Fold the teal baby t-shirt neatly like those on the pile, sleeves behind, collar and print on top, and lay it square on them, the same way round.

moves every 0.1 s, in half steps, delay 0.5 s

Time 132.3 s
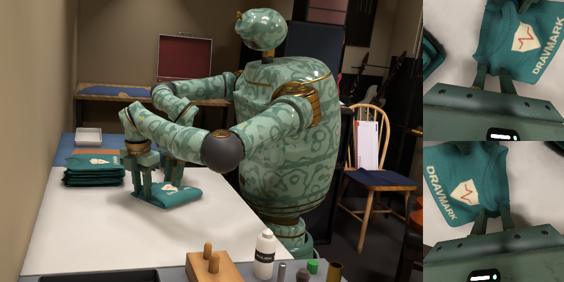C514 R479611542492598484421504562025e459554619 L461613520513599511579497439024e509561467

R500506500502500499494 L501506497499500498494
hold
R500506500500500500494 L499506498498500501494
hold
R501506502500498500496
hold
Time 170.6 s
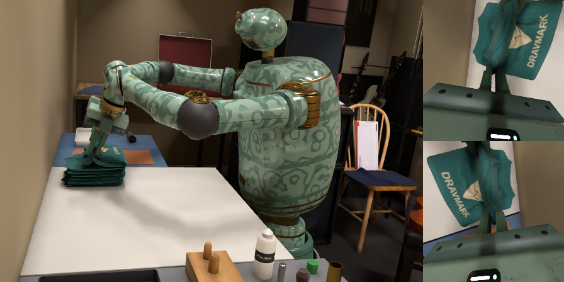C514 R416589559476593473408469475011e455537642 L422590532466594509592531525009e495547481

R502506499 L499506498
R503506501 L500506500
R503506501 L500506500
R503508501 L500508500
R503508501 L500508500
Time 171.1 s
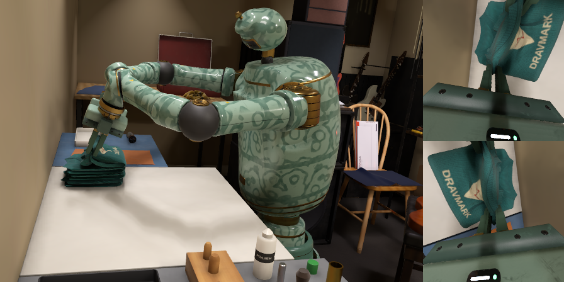C514 R417590558476593474408470477011e455538641 L421591531464593509592533523009e495549480

R501506502 L500506500
R500504500 L502504499
hold
hold
R503500501
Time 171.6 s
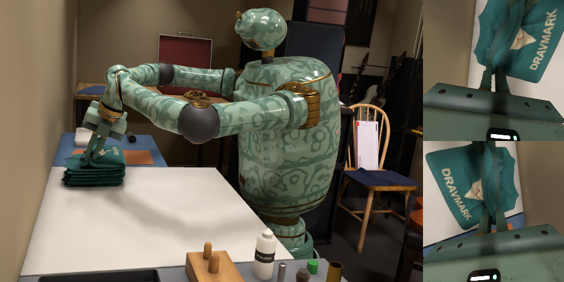C514 R417592558476593474408470477011e455539641 L421593531464593509592533523009e495550480

hold
hold
hold
hold
hold
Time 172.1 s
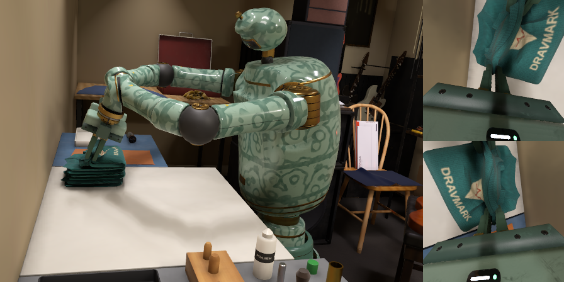C514 R417593558476593474408469477011e455540641 L421594531464593509592533523009e495550480

hold
hold
hold
hold
hold
hold
hold
hold
hold
hold
hold
hold
hold
hold
hold
hold
hold
hold
hold
L501500502
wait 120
R500502500501500497500 L502502499501502497500
R500504500500500496500 L502504499502502495500
R503506501501500493500 L500506500501500491500
R503506501503500490500 L501508502502500488500
R503506501504500488500 L501506502502500488500
R502506499504500488500 L502506499504500488500
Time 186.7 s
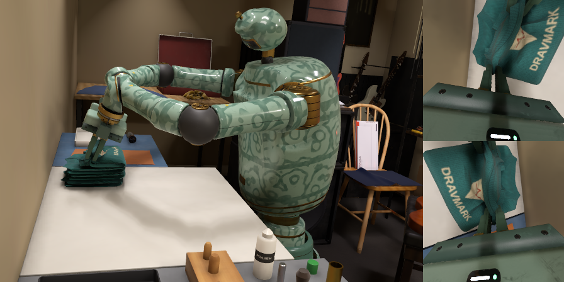C514 R417593558476593474408470477011e455540641 L421594531465593509592533523009e495550480

R500506500502500488500 L502506499504500488500
R501506502502500488500 L500506500502500488500
R503506501502500488500 L500506500501500487500
R503506501504500488500 L500506500501500487500
R500506500504500490500 L502506499502500488500
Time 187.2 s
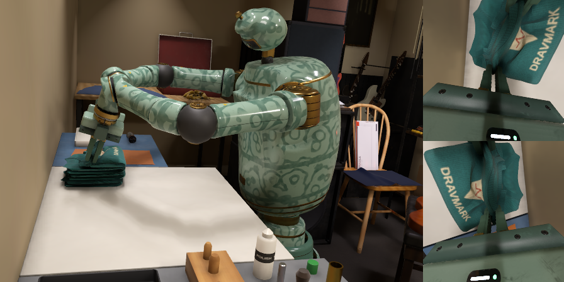C514 R417595558484596475405478476011e455540638 L421596531473596511594524523009e493550483

R500506500504500490500 L502506499504500488500
R502506499504500490500 L502506499502500488500
R502506499503500492500 L500506500501500491500
hold
L501506497499500498504
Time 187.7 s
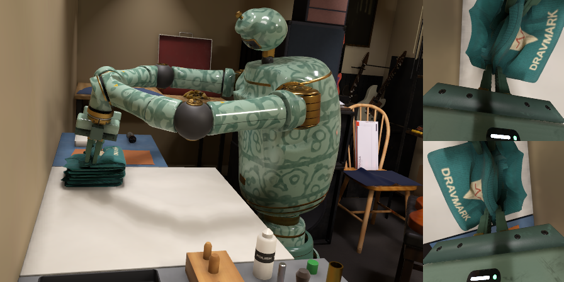C514 R417596559494597477404488476011e456540634 L421596532484598514596512524009e491549487

L501506497
hold
hold
hold
hold
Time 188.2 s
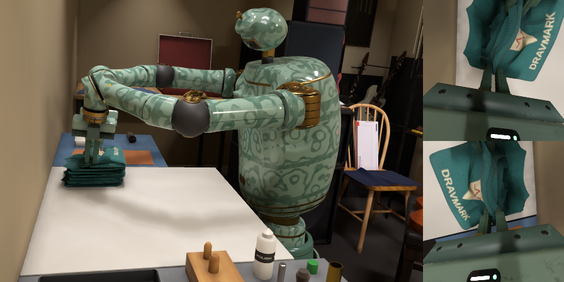C514 R417596558499598479403494476011e456540632 L421597532490598516597506524009e490548489

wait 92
R498504501501500491500 L497506499500500494500
R496504500502500484510 L495504498501498487510
R496504500505500481504 L494504496502498484505
R495500498504500483497 L497504497502500484504
R497498497504500488500 L497500499502500488500
R497500499503500490506 L496502500501500493504
R495500498501500493500 L496502500500500496500
R495500498500500496503 L497500499501500497504
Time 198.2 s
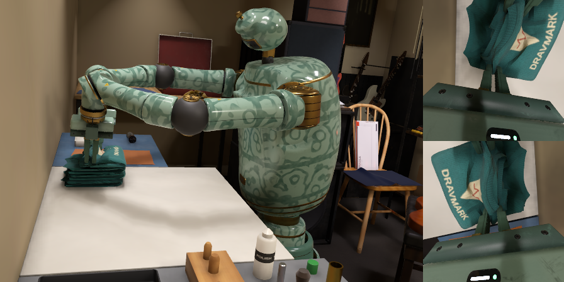C514 R417596558506598481403502476021e457540626 L420597531496599517597500524019e488548494

hold
hold
hold
hold
hold
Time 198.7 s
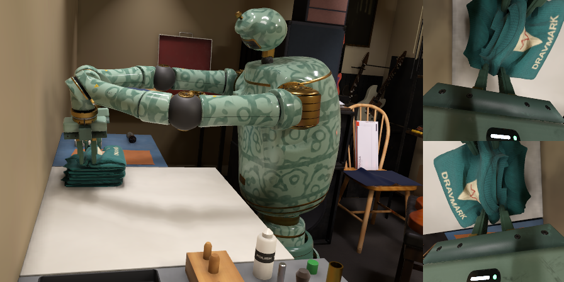C514 R415596558517597483404513476028e459540617 L419597531505598519597491524026e486547500

R500502500
hold
hold
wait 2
R500502500502500499500 L500502500499500498500
R500502500503500497500
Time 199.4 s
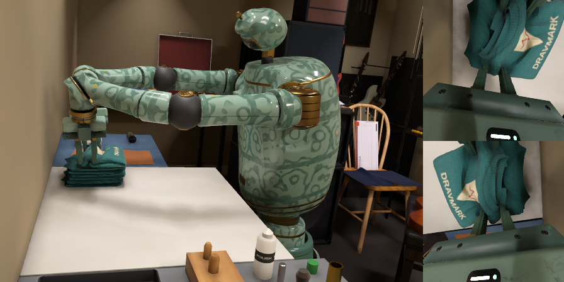C514 R415597558517597483404513476028e459540617 L419597531505598519597491524027e486547500

R502502499502500495500 L500504500500502496500
R502502499
R498504501 L498502501
R496504500501500502504 L497502499498498501504
R495502498499500503500 L496502500499498503500
R495502498500498504505 L496502500499500503504
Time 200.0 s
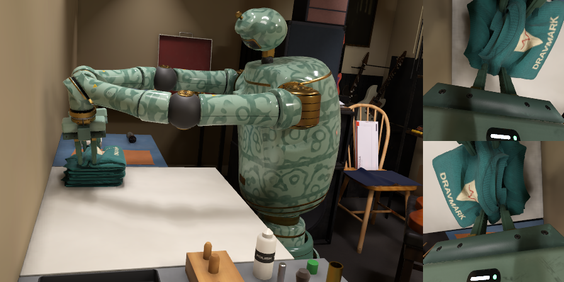C514 R415597558519597485404515476028e460541613 L419597531507598519596489524027e485546502

R496502500 L495502498
R496502500499500503505 L497500499501500502503
hold
hold
L500500500
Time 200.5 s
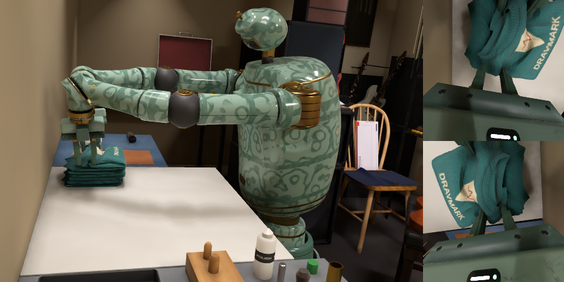C514 R414597558518597484404514476036e461541612 L418598531506598519596489524034e485546503

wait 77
L500498500
L500496500499500503500
L500492500
L500488500
L501486502
L503486501499500503505
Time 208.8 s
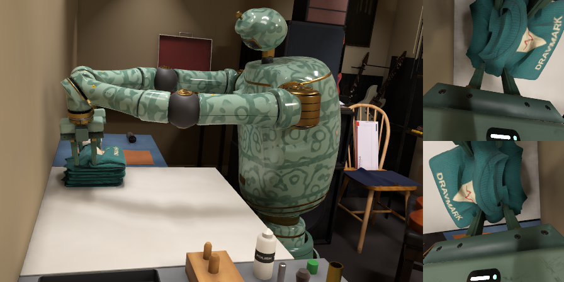C514 R414597558517597484404513476040e461541612 L418598531506598519597490524037e485546503

L506488500
L511488500500500500506
L512492504
L512494504500500500504
L514500503501500497500
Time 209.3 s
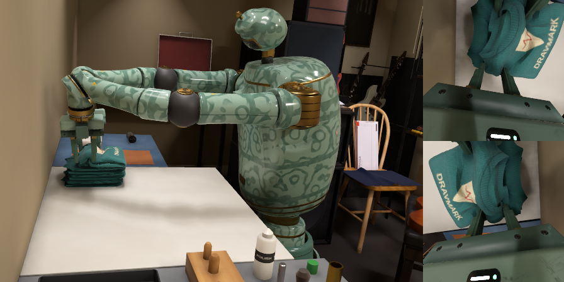C514 R414597558517597484404513476040e461541612 L418595531504598519597491524037e485545502

L513504501
L510508503501500497500
L507508501
L503510501501500497500
L500512500
